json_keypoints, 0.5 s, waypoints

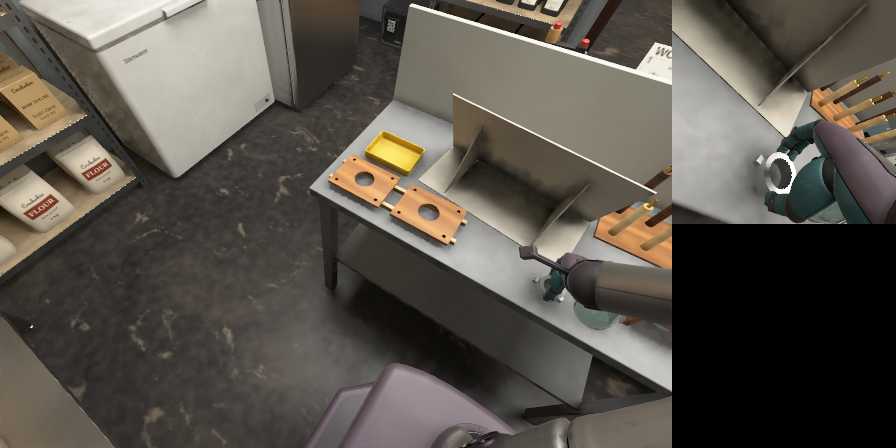R 500 -47 801, -1 -11 -99, 100 -8 0, 46, tips 15 16 124, 24 76 125, 6 76 125, -10 43 56, -22 42 51. Base. Head 35 57. Camera 0 193 1474, 45 31 -84, 57 -82 0
{"arm": {"points": [501.3, -33.5, 920.1, 467.5, -44.3, 800.9, 532.9, -49.3, 800.9], "thumb": [14.8, 15.7, 124.3], "index": [23.7, 76.3, 125.4], "middle": [5.8, 76.2, 125.4], "ring": [-9.8, 42.5, 56.1], "little": [-22.0, 41.9, 50.7]}, "base": [0.0, 0.0, 0.000], "head": [0.610, 0.994]}

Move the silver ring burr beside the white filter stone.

{"arm": {"points": [453.0, -71.5, 1109.6, 426.5, -83.9, 990.5, 477.4, -84.0, 990.1], "thumb": [17.8, 47.9, 116.0], "index": [22.0, 59.9, 122.3], "middle": [5.3, 60.1, 120.0], "ring": [-9.9, 42.8, 56.0], "little": [-21.6, 41.9, 50.6]}, "head": [0.607, 0.994]}
